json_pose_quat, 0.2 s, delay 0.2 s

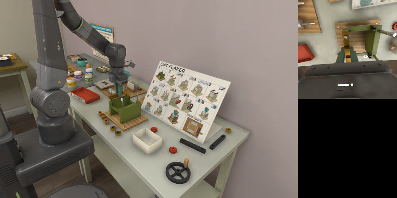R 388 -5 988, 1 0 -100, 0 -100 0, 16. Base. Camera -84 -776 1431, 59 66 -47, 76 -66 2
{"arm": {"position": [0.388, -0.005, 0.988], "rotation": [0.001, 1.000, -0.001, 0.003], "gripper": 0.016}, "base": [0.000, 0.000, 0.000]}

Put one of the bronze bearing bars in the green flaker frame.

{"arm": {"position": [0.388, -0.005, 0.979], "gripper": 0.000}}
